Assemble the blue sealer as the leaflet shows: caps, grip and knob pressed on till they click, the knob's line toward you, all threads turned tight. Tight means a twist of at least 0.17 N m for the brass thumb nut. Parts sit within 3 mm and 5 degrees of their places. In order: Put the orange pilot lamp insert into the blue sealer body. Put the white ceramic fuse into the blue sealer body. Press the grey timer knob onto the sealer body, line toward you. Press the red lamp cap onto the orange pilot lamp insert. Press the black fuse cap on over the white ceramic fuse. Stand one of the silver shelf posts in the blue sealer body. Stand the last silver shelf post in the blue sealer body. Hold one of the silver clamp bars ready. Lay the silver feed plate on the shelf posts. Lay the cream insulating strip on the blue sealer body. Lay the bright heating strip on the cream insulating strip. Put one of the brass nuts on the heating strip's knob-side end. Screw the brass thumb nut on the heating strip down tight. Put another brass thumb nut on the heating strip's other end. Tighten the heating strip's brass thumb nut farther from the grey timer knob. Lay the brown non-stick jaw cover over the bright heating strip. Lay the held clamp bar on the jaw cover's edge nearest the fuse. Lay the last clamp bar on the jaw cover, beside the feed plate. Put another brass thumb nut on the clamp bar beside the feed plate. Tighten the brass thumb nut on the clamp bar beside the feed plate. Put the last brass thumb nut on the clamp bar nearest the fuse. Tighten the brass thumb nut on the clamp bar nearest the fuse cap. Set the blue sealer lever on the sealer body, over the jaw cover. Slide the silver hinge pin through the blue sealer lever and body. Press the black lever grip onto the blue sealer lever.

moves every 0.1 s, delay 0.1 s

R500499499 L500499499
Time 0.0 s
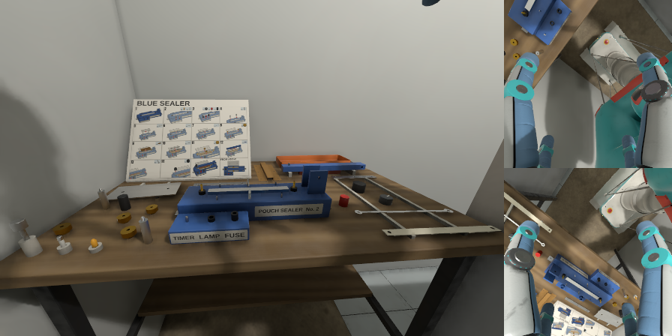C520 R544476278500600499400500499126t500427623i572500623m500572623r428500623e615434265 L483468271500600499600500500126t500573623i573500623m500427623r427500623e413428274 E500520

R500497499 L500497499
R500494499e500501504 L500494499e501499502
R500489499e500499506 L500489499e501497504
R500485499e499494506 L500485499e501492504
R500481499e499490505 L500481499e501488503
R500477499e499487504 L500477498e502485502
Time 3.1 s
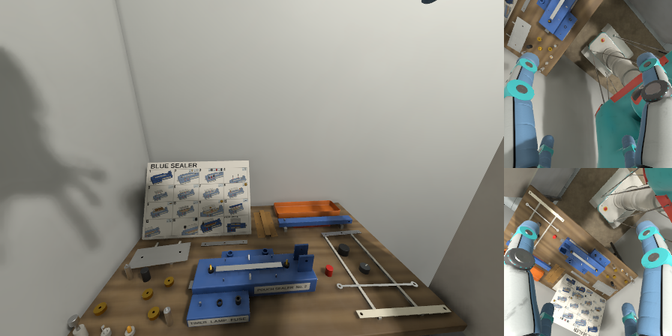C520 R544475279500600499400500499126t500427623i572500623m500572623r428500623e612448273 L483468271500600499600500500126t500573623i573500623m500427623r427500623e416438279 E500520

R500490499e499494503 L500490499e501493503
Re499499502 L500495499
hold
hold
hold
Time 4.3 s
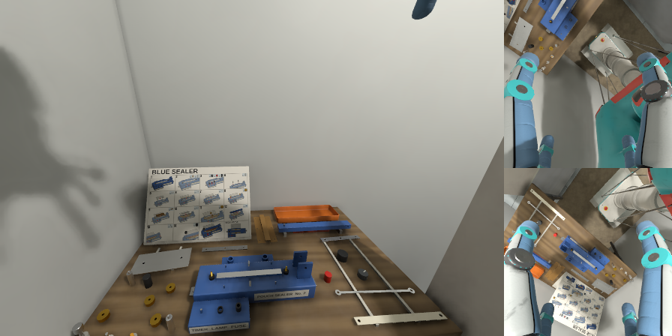C520 R544479281499600500400499496126t500427623i572500623m500572623r428500623e611453275 L483469271500600500600500500126t500573623i573500623m500427623r427500623e416440280 E500520

R495517512501495502500e496521509
R494520513501495502500e496524509
R493524514502494503500e496530509
R491527515502493504500e496536509
R491531515502492504500e494539508
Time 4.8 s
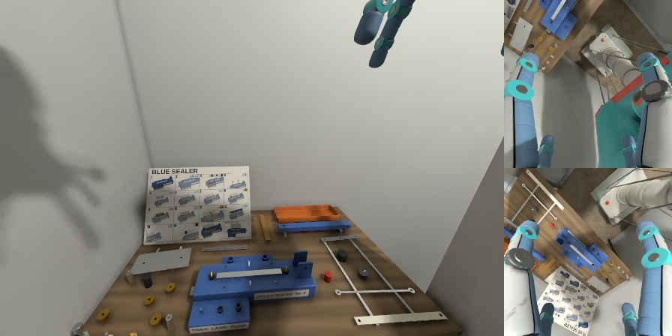C520 R541490287495600502401495487126t500427623i572500623m500572623r428500623e609463279 L483469271500600500600500500126t500573623i573500623m500427623r427500623e416440280 E500520

R490535515503492504500e495543505 Le500499500
R490538515503493505500e496546502
R489539514503493506500e494552499
R490541512503494507500e492555495
R490543510504495507500e494558489
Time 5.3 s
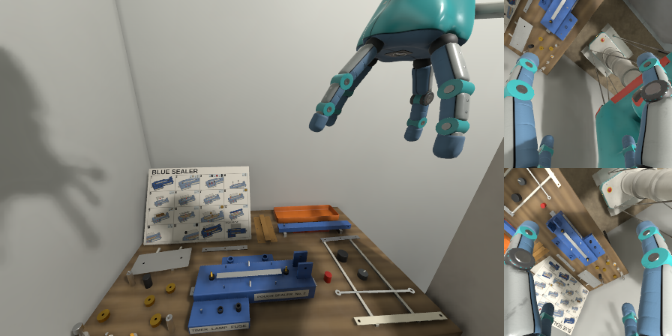C520 R535510296485599504405487473126t500427623i572500623m500572623r428500623e606488281 L483469271500600500600500500126t500573623i573500623m500427623r427500623e416440280 E500520

R491544508504496506500e492559484
R493544506504497506500e490559479
R495545504504499506500e490559473
R497546501504500505500e489558467
R500545498504502504500e487554462
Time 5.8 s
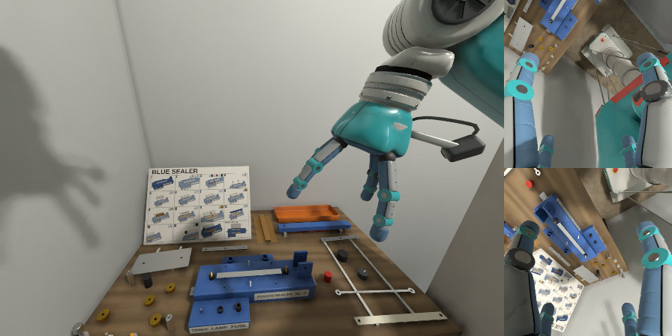C520 R530537300472595510409477467126t500427623i572500623m500572623r428500623e600525268 L483469271500600499600500500126t500573623i573500623m500427623r427500623e416440279 E500520

R503545496503503503500e486551457
R506545493502505502500e484546453
R509545490502506500500e483541450
R513543487501506498500e482535449
R516541483500507497500e481530448
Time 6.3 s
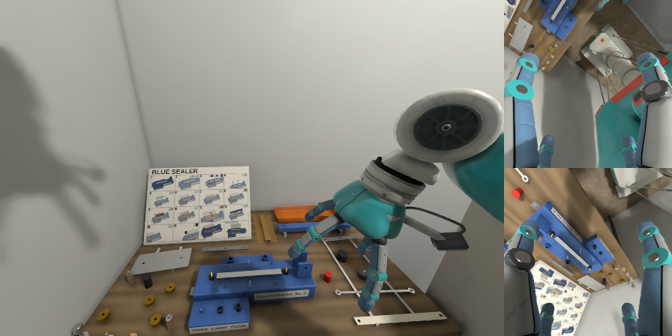C520 R533559297470594516407475473126t500427623i572500623m500572623r428500623e594545248 L483469271500600500600500500126t500573623i573500623m500427623r427500623e416440279 E500520

R518540479499508495500e481525448
R519538476498507494500e480519449
R520536474496507494500e480514451
R521533472495507493500e480510454
R521530471495506492500e481507458
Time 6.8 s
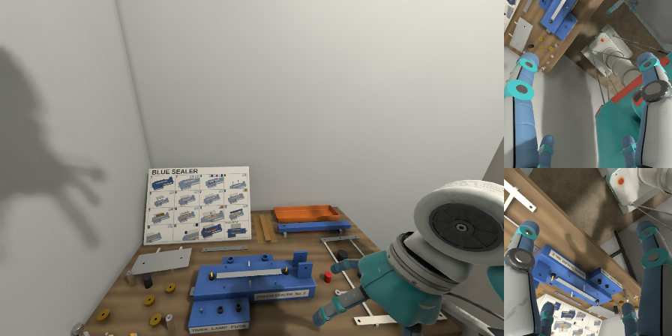C520 R545583284483598513402484488126t500427623i572500623m500572623r428500623e581558216 L483469271500600500600500500126t500573623i573500623m500427623r427500623e416440280 E500520

R519526470495505493500e482504462
R518522470494505493500e484501465
R517518472494504493500e485499470
R514515475495503494500e487498475
R511512478496502495500e489498479
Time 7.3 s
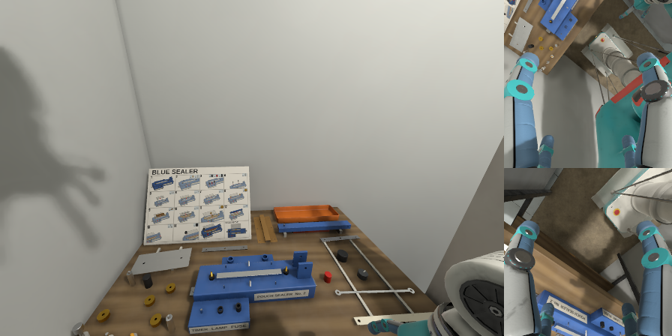C520 R555595269495600505400496497126t500427623i572500623m500572623r428500623e573559198 L483469271500600500600500500126t500573623i573500623m500427623r427500623e416440280 E500520

R509509482496502496500e491498484
R507505487497502497500e494498489
R504503492e497499494
R502500496499500499500e499500497
hold
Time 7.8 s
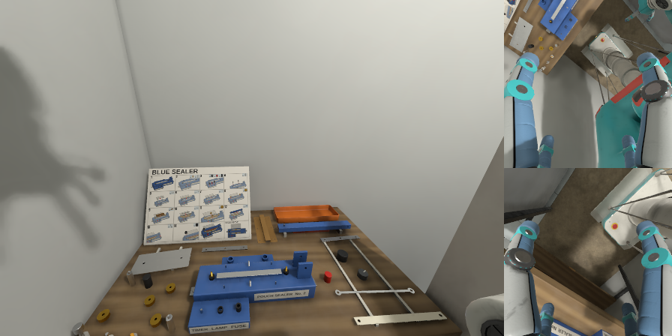C520 R558598263500600500400500500126t500427623i572500623m500572623r428500623e570558193 L483469271500600500600500500126t500573623i573500623m500427623r427500623e416440280 E500520

hold
R499499500
hold
B502500496
B505500487
B508500474
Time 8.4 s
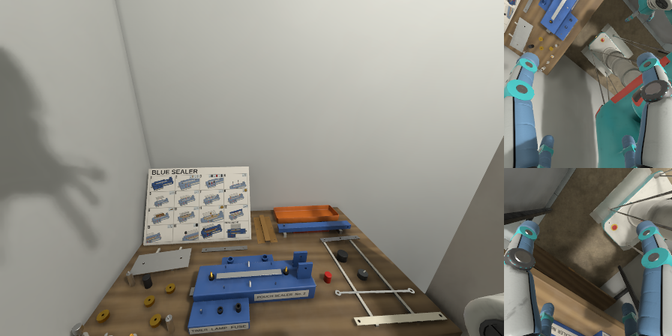C520 R558598263500600500400500499126t500427623i572500623m500572623r428500623e570558193 L483469271500600500600500500126t500573623i573500623m500427623r427500623e416440279 E500520

R501499500 B512499462
L501499500 B517498452
R501500500 B520497445
B523497439
L500499500 B526496434
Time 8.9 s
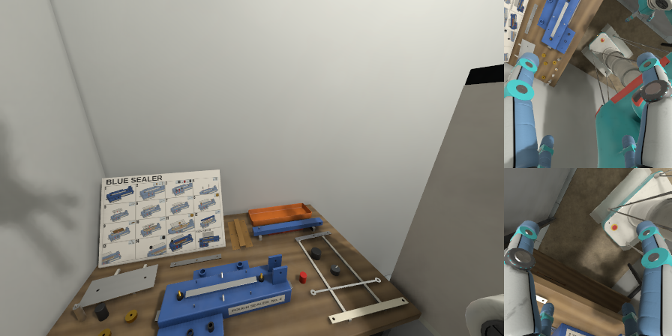C520 R558598262500600500400500499126t500427623i572500623m500572623r428500623e570558193 L483469271500600500600500500126t500573623i573500623m500427623r427500623e416440280 E500520

B527494434
B528493436
R501499500 B529491437
B529490439
B529488442
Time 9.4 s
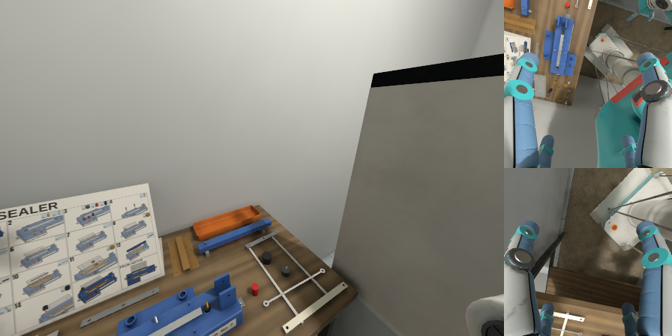C520 R558598262500600500400500499126t500427623i572500623m500572623r428500623e571558193 L484469272500600499600500500126t500573623i573500623m500427623r427500623e417440280 E500520

L501499499 B529486446
B528484450
B526483456
B523482465
B519481474
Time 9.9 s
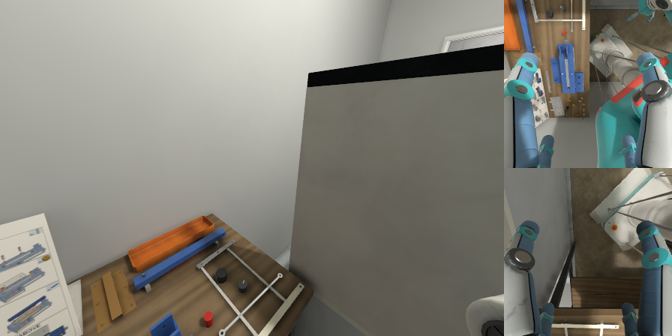C520 R558598262500600500400500499126t500427623i572500623m500572623r428500623e571558193 L484469272500600499600500500126t500573623i573500623m500427623r427500623e415440276 E500520

B515479484
B511478495
B506477507
R499498499 L499498497 B503477515
B502477518
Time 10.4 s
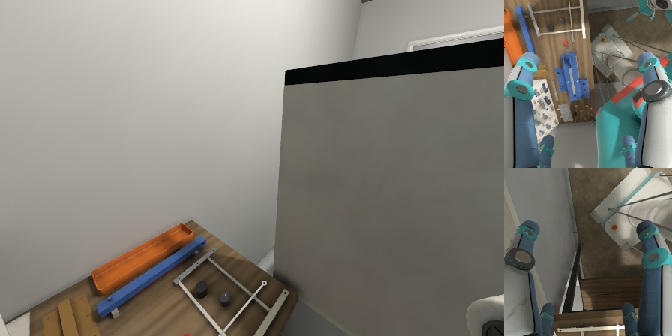C520 R558598262500600500400500499126t500427623i572500623m500572623r428500623e570558191 L484469272500600499600500500126t500573623i573500623m500427623r427500623e417440279 E500520

B502478525
B504478536
B505479546
R500499501 L499500501 B507479561
B509481571
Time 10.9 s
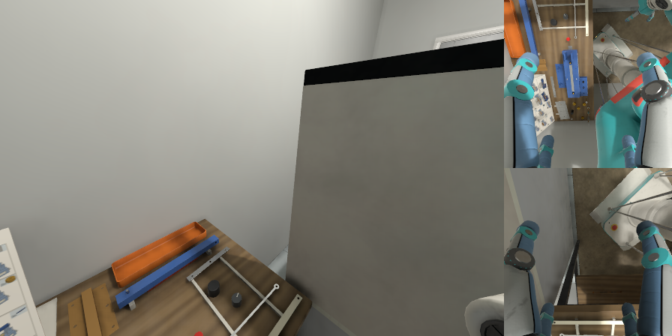C520 R558598263500600500400500499126t500427623i572500623m500572623r428500623e570558191 L483469272500600499600500500126t500573623i573500623m500427623r427500623e418440281 E500520

B510482580
R499500501 B511484591
L499499500500499500500 B512485596
B513488599
R500498500 B513490600
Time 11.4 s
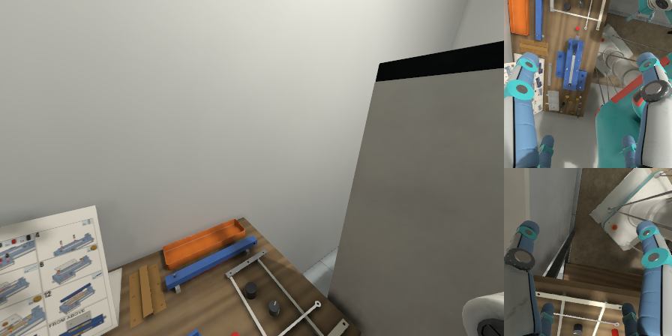C520 R558598263500600500400500499126t500427623i572500623m500572623r428500623e570558191 L483469271500600500600500500126t500573623i573500623m500427623r427500623e418440282 E500520

L499499500 B514492599
B515494597
B515497593
B515498588
B515500580
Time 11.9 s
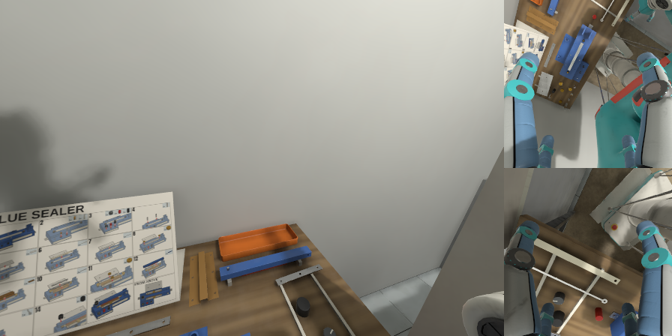C520 R558598263500600500400500499126t500427623i572500623m500572623r428500623e570558193 L483469271500600500600500501126t500573623i573500623m500427623r427500623e416440280 E500520

B513502571
B512503562
R500499499 B510505549
B507507536
R500499499 B505508523
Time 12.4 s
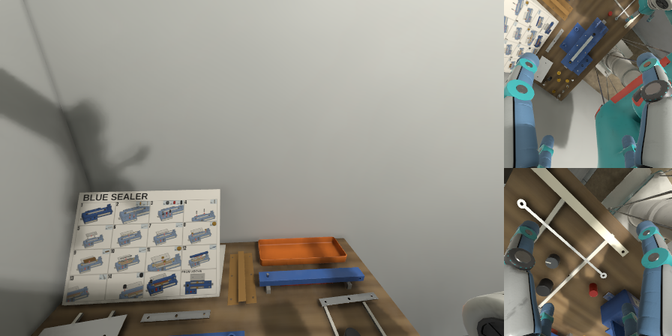C520 R558598263500600500400500499126t500427623i572500623m500572623r428500623e570558192 L483469271500600500600500501126t500573623i573500623m500427623r427500623e417440280 E500520

L501498499500501500500 B503509511
R501499498
hold
L501499498
hold
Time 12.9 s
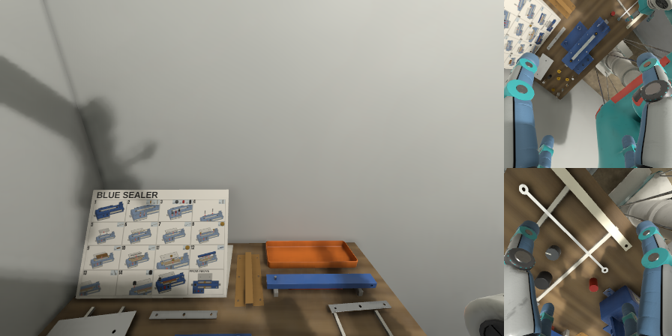C520 R558598263500600500400500499126t500427623i572500623m500572623r428500623e570558193 L483469272500600500600500500126t500573623i573500623m500427623r427500623e416440280 E500520

L500499500
hold
hold
L500497499t500492500i492500500m500508500r508500500 B500500500
L500496500t500488500i488500500m500512500r512500500e498494496
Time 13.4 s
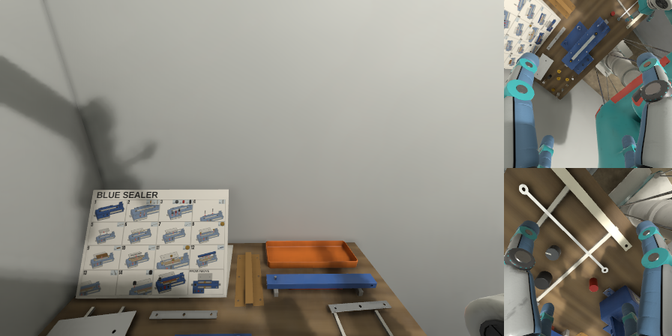C520 R558598263500600500400500499126t500427623i572500623m500572623r428500623e570558193 L483469271500600499600500500126t500572623i572500623m500428623r428500623e416440280 E500520

Lt500489500i489500500m500511500r511500500e498493496
Lt500491499i490500499m500510499r511500499
Lt500494500i489500500m500511500r511500500
Lt500495500i489500500m500511500r511500500
Lt500495500i488500500m500512500r512500500
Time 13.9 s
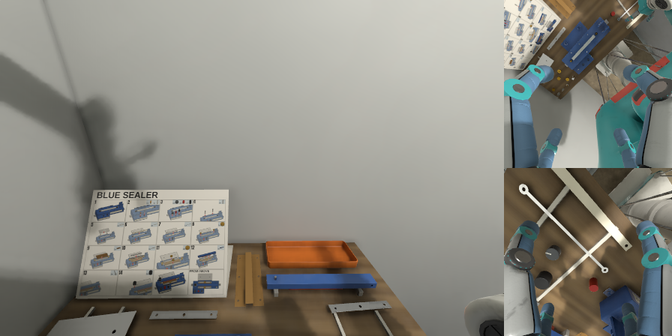C520 R558598263500600500400500499126t500427623i572500623m500572623r428500623e570558193 L483469272500600499600500500095t500556623i552500623m500448623r448500623e416438279 E500520

Lt500494500i488500500m500512500r512500500
L500498498t500492500i488500500m500512500r512500500
Lt500491500i488500500m500512500r512500500
Lt500491500i488500500m500512500r512500500
Lt500491500i488500500m500512500r512500500
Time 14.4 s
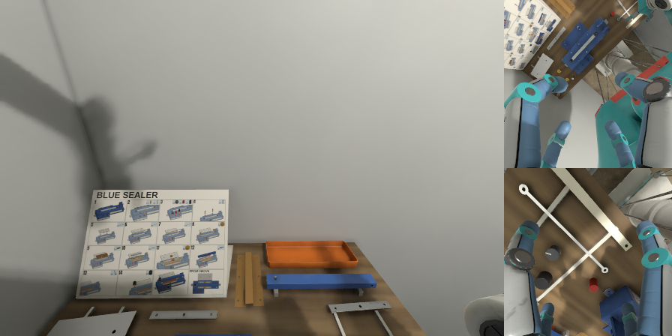C520 R558598263500600500400500499126t500427623i572500623m500572623r428500623e570558193 L483468271500600499600500500069t500545623i537500623m500463623r463500623e416438278 E500520

Lt500488500i487500500m500513500r513500500
Lt500488500i487500500m500513500r513500500
Lt500488500i488500500m500512500r512500500
Lt500487500i494500500m500506500r506500500
Lt500487500i495500500m500505500r504500500
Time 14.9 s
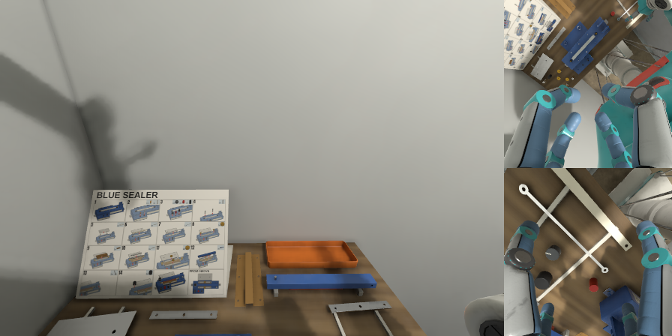C520 R558598263500600500400500499126t500427623i572500623m500572623r428500623e570558193 L483468271500600499600500500034t500528623i519500624m500481624r481500624e416438278 E500520

L501500499499500499500t500497499i493500498m500507498r507500498
L503502498498501498500t500490495i482500491m500518491r518500491
L504504497496502497500t500498499i498500499m500502499r503500499
L506506496494502495500t500491498i492500496m500508496r508500496
L507508495492502494500t500488495i487500492m500513492r513500492
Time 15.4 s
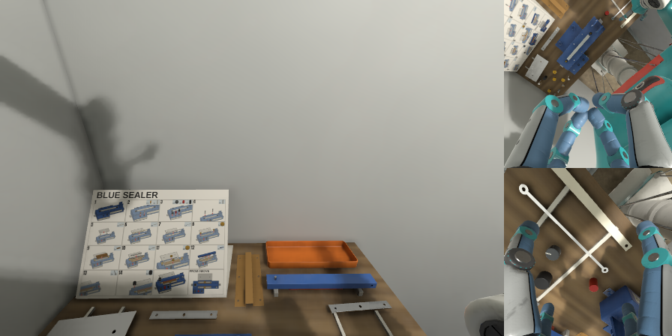C520 R558598263500600500400500499126t500427623i572500623m500572623r428500623e570558193 L485470271503600495600497498012t500516621i509500620m500491620r491500620e416440279 E500520

L509509493490503492500t500502502i507500503m500493503r493500503
L511509492488503490500t500505503e495518506
L513510491487503489500e494520506
L514510490486503487500r495500502e493524507
L515508489484503485500t500501501
